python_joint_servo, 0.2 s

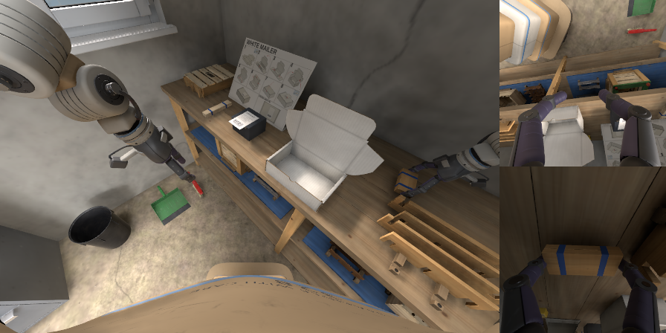R joints 92 66 -106 58 -67 23 -56, 411 -555 39, 18 23 -96, -78 62 0, 104, tips 0 -61 146, 0 59 147. L joints 117 38 -99 125 -69 10 35, 365 167 182, 17 -24 -96, 82 57 0, 50, tips 0 33 146, 0 -33 146. Torso joints 470. Base. Head 0 52. Camera 99 -2 532, 61 0 -79, 0 -100 0
right.servo_j([1.605, 1.157, -1.849, 1.009, -1.173, 0.397, -0.986])
right.gripper.move(0.104)
right.move_thumb(0.000, -0.061, 0.146)
right.move_index(0.000, 0.059, 0.147)
left.servo_j([2.034, 0.662, -1.734, 2.185, -1.202, 0.169, 0.618])
left.gripper.move(0.050)
left.move_thumb(0.000, 0.033, 0.146)
left.move_index(0.000, -0.033, 0.146)
torso.move(0.470)
base.move(0.000, 0.000, 0.000)
head.move(-0.001, 0.909)

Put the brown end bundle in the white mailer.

right.servo_j([1.708, 1.173, -1.860, 1.026, -1.269, 0.388, -1.001])
right.gripper.move(0.089)
right.move_thumb(0.000, -0.043, 0.148)
right.move_index(0.000, 0.031, 0.147)
